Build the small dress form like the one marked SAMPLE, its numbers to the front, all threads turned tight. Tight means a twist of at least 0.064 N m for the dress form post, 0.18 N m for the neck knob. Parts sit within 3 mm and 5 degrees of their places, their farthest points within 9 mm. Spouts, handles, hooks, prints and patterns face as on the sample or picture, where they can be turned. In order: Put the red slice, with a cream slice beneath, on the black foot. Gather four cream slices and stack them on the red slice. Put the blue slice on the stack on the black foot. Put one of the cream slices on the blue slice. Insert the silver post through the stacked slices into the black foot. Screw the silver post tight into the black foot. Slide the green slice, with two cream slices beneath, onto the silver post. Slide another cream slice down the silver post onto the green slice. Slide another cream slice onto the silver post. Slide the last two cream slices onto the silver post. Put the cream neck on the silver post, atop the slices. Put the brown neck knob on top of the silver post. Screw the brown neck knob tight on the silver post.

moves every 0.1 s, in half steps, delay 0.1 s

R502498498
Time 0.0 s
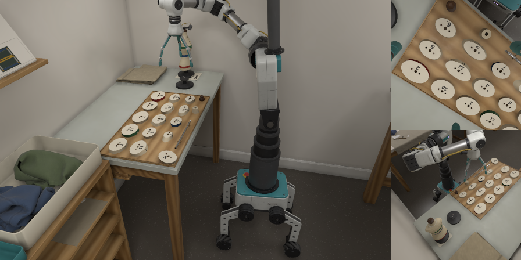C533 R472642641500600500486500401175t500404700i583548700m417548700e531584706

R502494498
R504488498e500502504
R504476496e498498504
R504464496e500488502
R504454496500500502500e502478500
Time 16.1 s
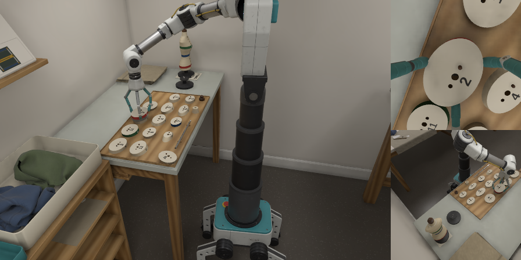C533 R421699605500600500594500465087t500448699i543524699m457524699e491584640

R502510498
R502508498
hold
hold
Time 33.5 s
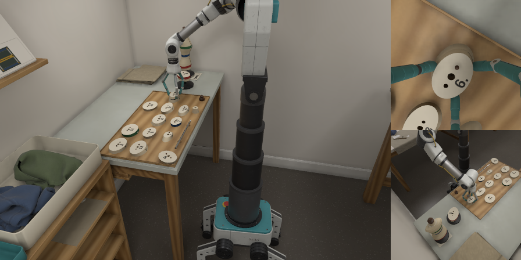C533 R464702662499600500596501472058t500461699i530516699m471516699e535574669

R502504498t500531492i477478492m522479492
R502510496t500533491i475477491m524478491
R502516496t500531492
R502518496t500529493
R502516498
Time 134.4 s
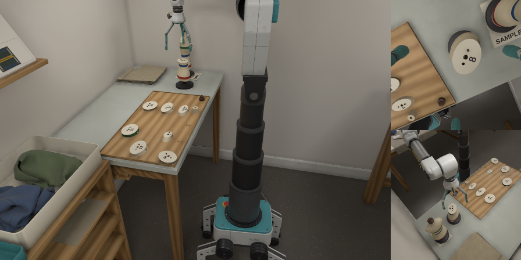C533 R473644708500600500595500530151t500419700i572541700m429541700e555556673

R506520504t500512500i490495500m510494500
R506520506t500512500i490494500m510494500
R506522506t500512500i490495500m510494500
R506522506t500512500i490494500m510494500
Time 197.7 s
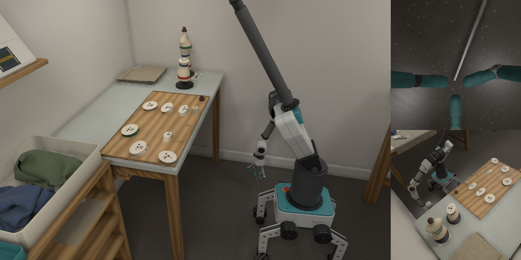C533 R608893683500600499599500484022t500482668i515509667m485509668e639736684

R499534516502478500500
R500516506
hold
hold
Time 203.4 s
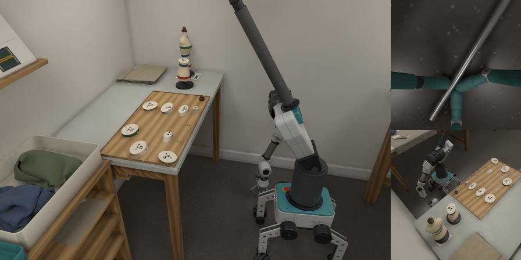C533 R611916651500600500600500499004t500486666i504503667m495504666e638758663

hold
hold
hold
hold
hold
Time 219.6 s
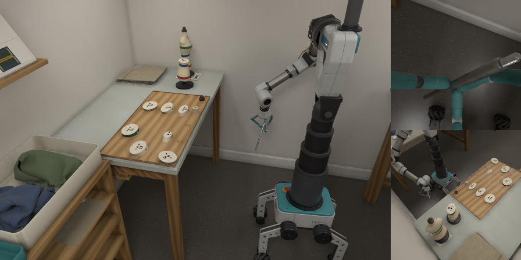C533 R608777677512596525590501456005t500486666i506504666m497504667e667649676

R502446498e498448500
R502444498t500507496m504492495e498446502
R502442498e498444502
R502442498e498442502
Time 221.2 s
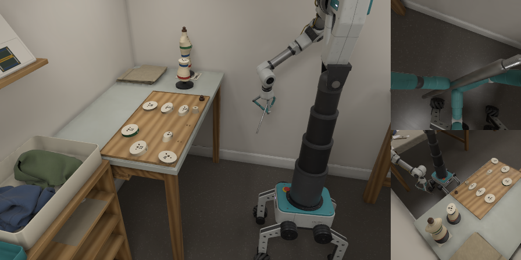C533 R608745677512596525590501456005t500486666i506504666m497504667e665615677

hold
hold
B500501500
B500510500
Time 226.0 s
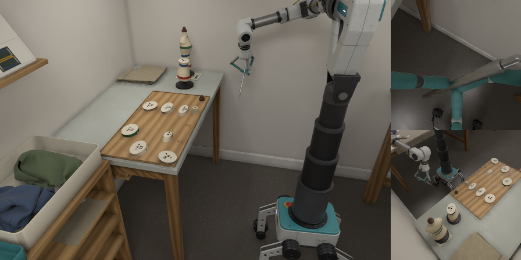C533 R570678685512594532596497473005t500485667i506504666m497503667e647581667

R476420538506486498500
R478418538506484498500
R480418535506484496500
R482418535506482496500
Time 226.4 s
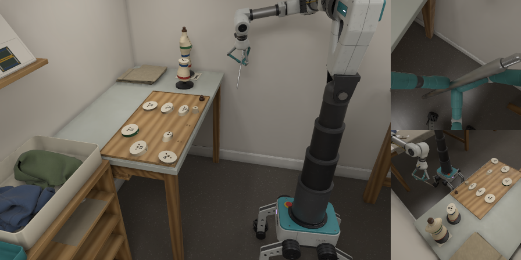C533 R566666692511593536598496481005t500485667i506504666m497503667e646576668

R484420535508480495500
R486420535508478495500
R488420535510476495500
R490418535510474495500
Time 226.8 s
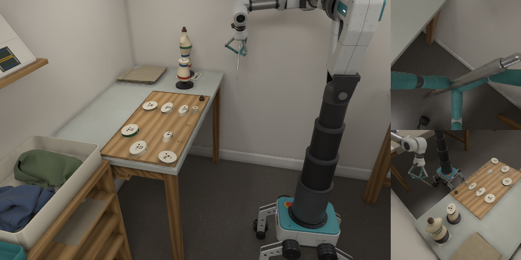C533 R563655698509591540599494491005t500485667i506504666m497503667e645572669

R492420533510474495500
R494420532510474495500
R494420532510474497500
R492420533510474497500t500507496
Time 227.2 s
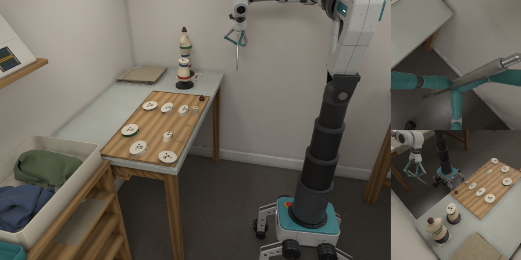C533 R561641705505589546599491507005t500485667i506504666m497503667e647563670

R492418533510474497500
R492420533508476497500
R494424530508476497500
R496434526508480499500
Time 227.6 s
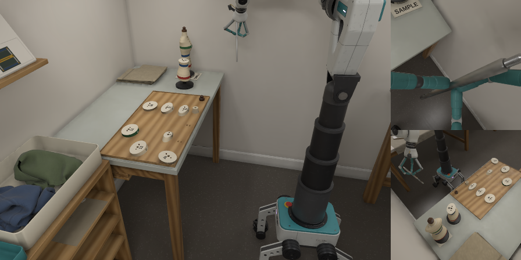C533 R559628712499586551597489520005t500485666i506504666m497503667e649554670

R497454518506486500500
hold
R500488502
hold
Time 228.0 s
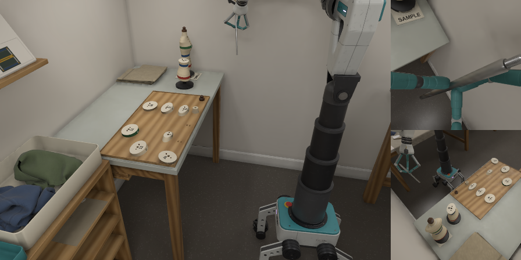C533 R558621715496585553595488527005t500485666i506504666m497503667e651549670

hold
hold
hold
hold
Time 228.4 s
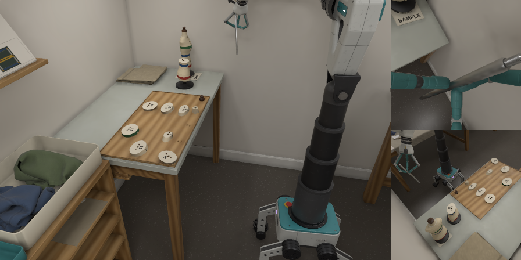C533 R558621715495585553595488528005t500485666i506504666m497503667e651548670

R502496494
R503496492
hold
hold
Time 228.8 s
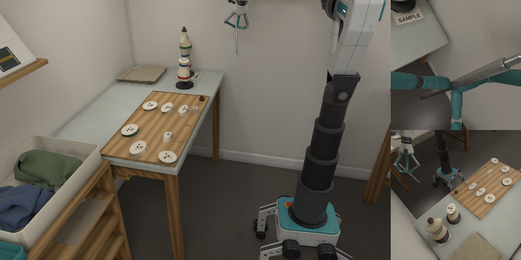C533 R559621715496585553595488527005t500485666i506504666m497503667e651548670

hold
hold
hold
Re500514502
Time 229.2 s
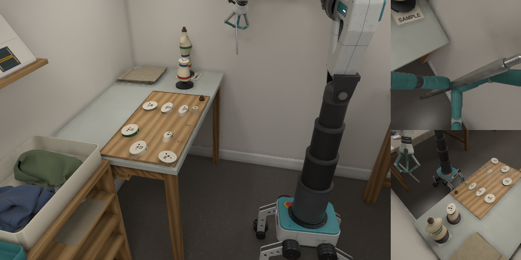C533 R559621715496585553595488527005t500485666i506504666m497503667e651548670

hold
Re502522502
hold
Re500520502
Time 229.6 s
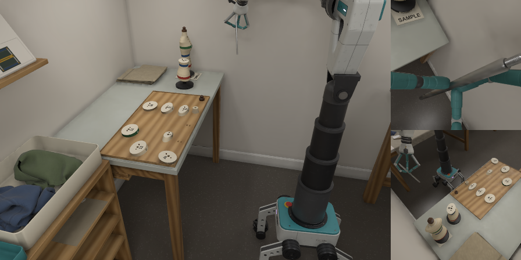C533 R559621715495585553595488527005t500485666i506504666m497503667e651550670

hold
hold
hold
Re500508502
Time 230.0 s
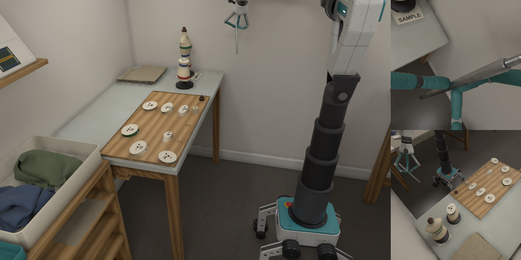C533 R559621715495585553595488527005t500485666i506504666m497503667e651552670

hold
hold
hold
Re500504502
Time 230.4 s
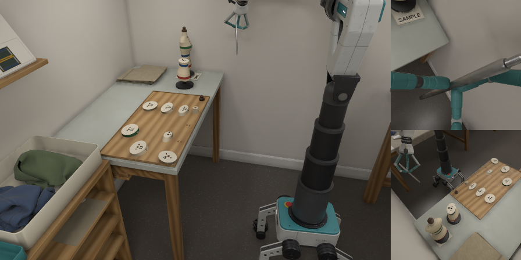C533 R559621715495585553595488528005t500485666i506504666m497503667e651553670

hold
hold
Re498504502
Re498504502
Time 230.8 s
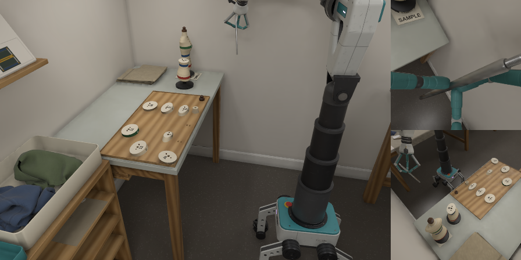C533 R559621715496585553595488528005t500485666i506504666m497503667e651553670

Re500504502
Re500504502
Re500504502
Re500504502
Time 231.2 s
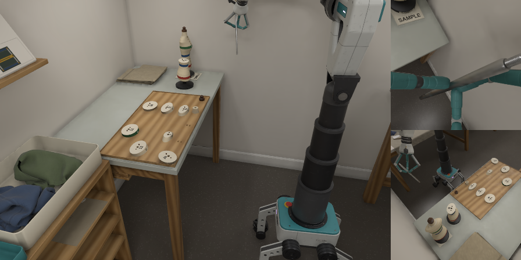C533 R559621715495585553595488527005t500485666i506504666m497503667e651553670

Re498504502
Re498504502
Re498502502
Re500502502
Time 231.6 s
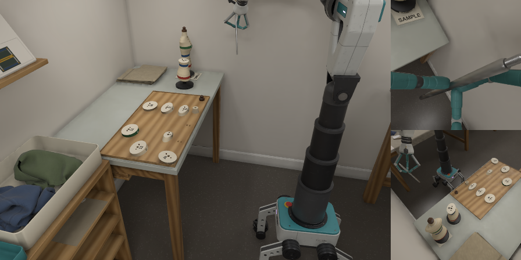C533 R559621715496585553595488527005t500485666i506504666m497503667e651554670

Re500502502
Re500502502
Re498502502
Re498502502
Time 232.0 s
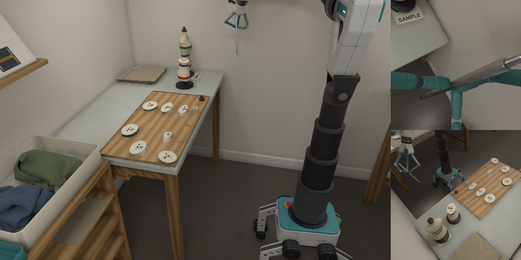C533 R559621715495585553595488527005t500485666i506504666m497503667e651554670

Re498502502
Re500502502
Re500502502
hold
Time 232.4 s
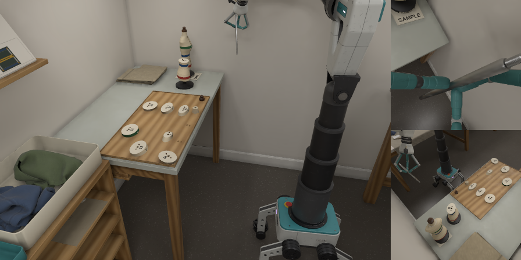C533 R559621715496585553595488527005t500485666i506504666m497503667e651554670

hold
B501500500
B506500500
B516500500
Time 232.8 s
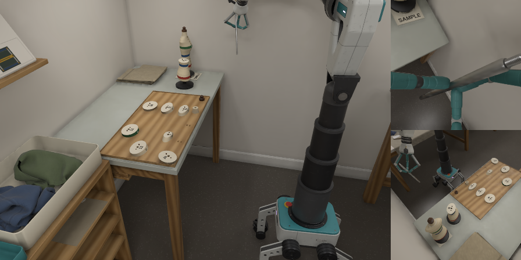C533 R558621715495585553595488528005t500485666i506504666m497503667e650554670

B528501500
B538501499
B547500499
B555500500
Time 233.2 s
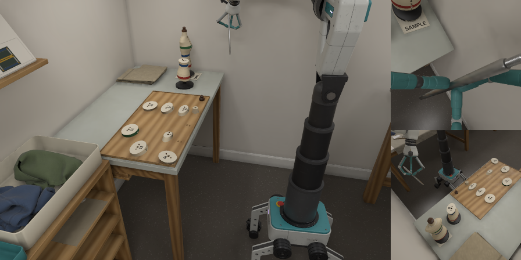C533 R546621717495585553595488527005t500485666i506504666m497503667e640554671

R500498498 B560501500
B564501499
B566500499
B566500500
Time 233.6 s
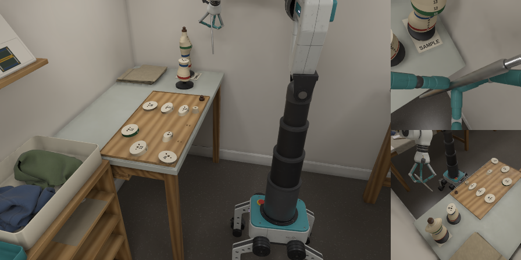C533 R515621721496585553595488527005t500485666i506504666m497503667e608555676

B563501500
B559501499
B554501499
B546500500
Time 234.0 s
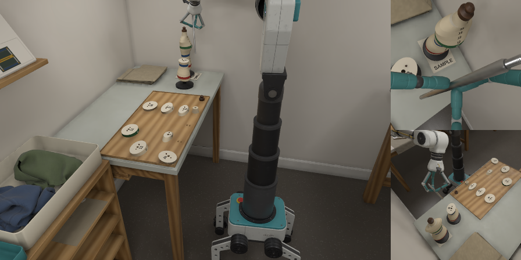C533 R490621725496585553595488527005t500485666i506504666m497503667e582554680

B537500500
B527500500
B517501500
hold
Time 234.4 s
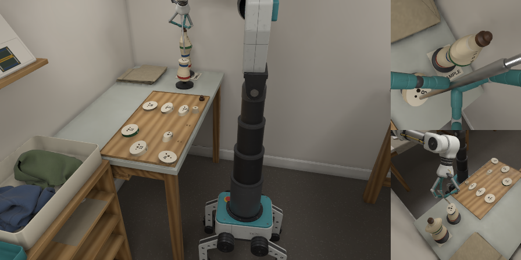C533 R477621727496585553595488527005t500485666i506504666m497503667e570554682

hold
hold
Rt500507497m505493495
hold
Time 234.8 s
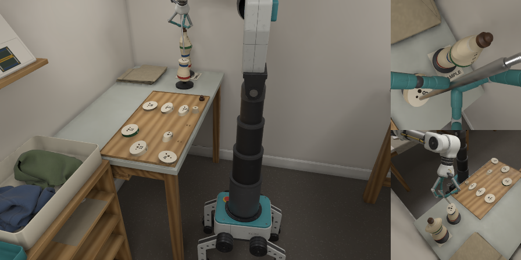C533 R477621727496585553596488527005t500485666i506504666m497503667e570554682

hold
hold
R504496496
R501504492504500502500
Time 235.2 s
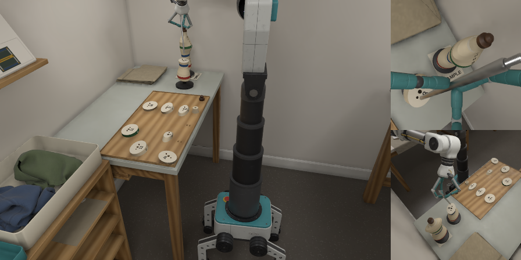C533 R477621727496585553596488527005t500486666i506504666m497503667e570554682

R499514488510498501500
R497522484514498501500
R497524482514496503500
R497526480514496503500
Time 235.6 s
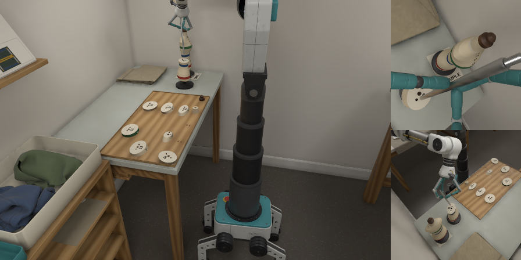C533 R476624726494581558595487527005t500486666i506504666m497503667e570555682

R497524482512496503500
R499520486510498501500
R499514490
R502512494
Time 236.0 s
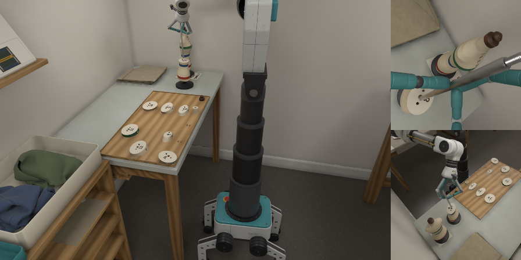C533 R476628724493577563595486528005t500486666i506504666m497503667e569555682

R502510496
R502508496
R502506496
hold
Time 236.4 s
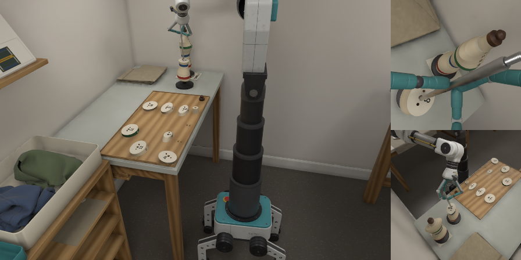C533 R476630724493577563595486528005t500486666i506504666m497503667e569556682

R502500496
hold
hold
hold
R502496498
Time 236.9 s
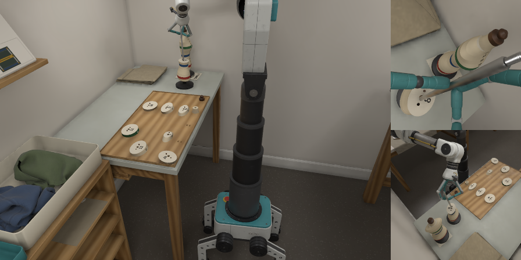C533 R476631724493577563595486528005t500486666i506504666m497503667e569556682

R502498500
hold
R500500500
hold
hold
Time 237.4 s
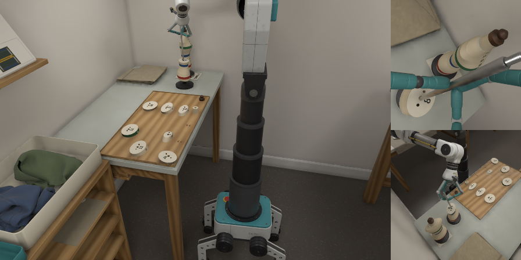C533 R475631725493577563595486528005t500486666i506504666m497503667e569556682

R502496498
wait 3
R502496496
R502498496
hold
R502500496
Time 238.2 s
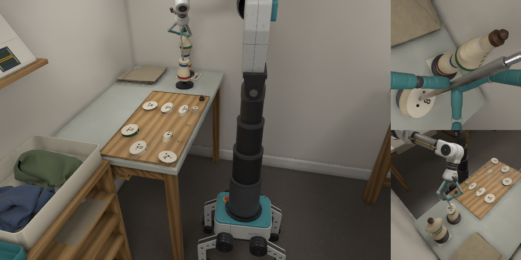C533 R476632725493577563595486528005t500486666i506504666m497503667e569556682

hold
R502498498
hold
hold
R502498498
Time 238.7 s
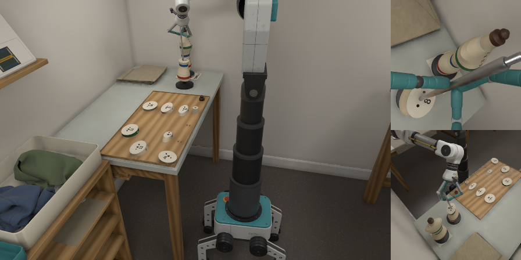C533 R475632725493577563595486528005t500486666i506504666m497503667e568556682

hold
R502498498
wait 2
R502498496502500500500
R502498494502500502500
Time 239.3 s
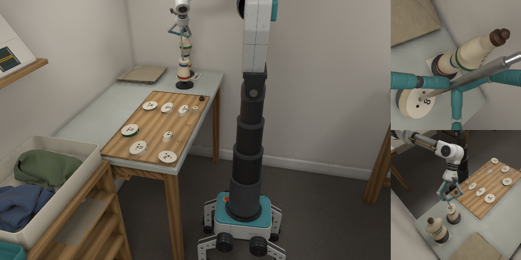C533 R475632725493577563595486528005t500486666i506504666m497503667e568556682

R501498492504500502500
R503496490504500502500
R505496490506498502500
R505496488506498502500
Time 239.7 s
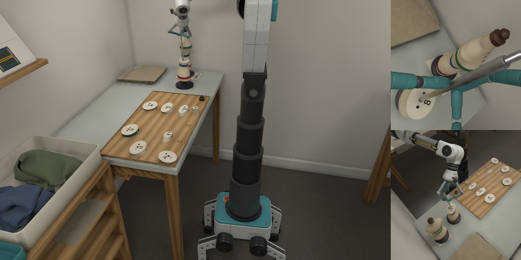C533 R475633725492576565595486528005t500486666i506504666m497503667e569556682

R505496488506498502500
R503498488506500502500
R503498490504500502500
hold
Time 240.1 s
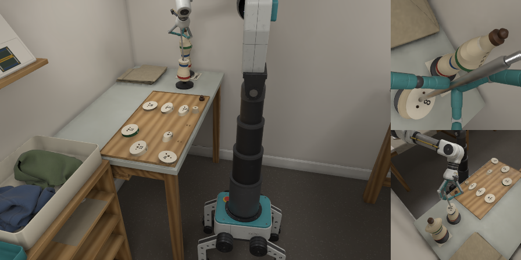C533 R476633723491573567595486528005t500486666i506504666m497503667e569556682

hold
hold
R502496494502500502500
R503496490506500502500
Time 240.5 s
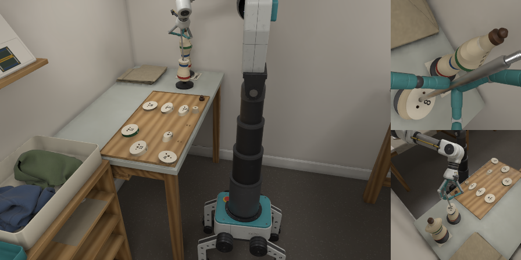C533 R476633723490573568595487528005t500486666i506504666m497503667e569556682

R505496486508498501500
R505496484508498501500
R505496486508498503500
R505498486510500503500
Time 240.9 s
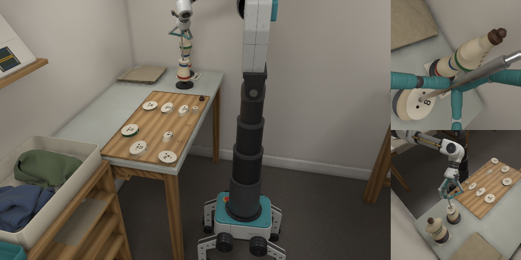C533 R476632722489569571595486528005t500486666i506504666m497503667e569556682

R505498486510500503500
R505500486508500503500
R505500486506500502500
R505500490506498502500
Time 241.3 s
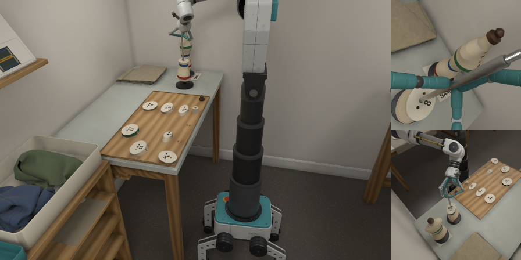C533 R477633720488566574595487528005t500486666i506504666m497503667e569556682

R503502492
R502502494
hold
hold
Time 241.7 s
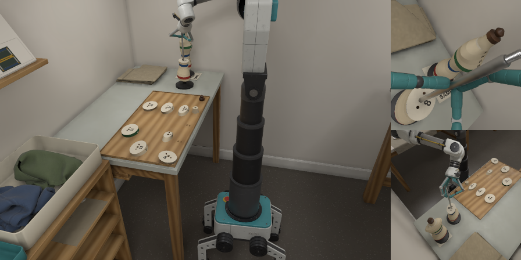C533 R477633720487564576595486528005t500486666i506504666m497503667e569556682

hold
hold
R500504496
R500510496500500498500
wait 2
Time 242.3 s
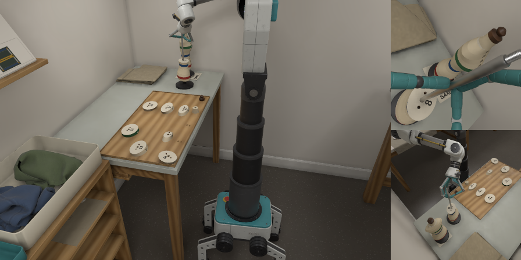C533 R477635719487564575595486528005t500486666i506504666m497503667e568557682

R502498498
hold
hold
R502504498
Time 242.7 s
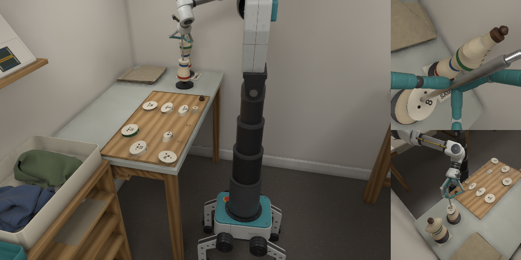C533 R477635720488564576595486528005t500486666i506504666m497503667e568557682

R502510496
R502516496
R502518496
hold
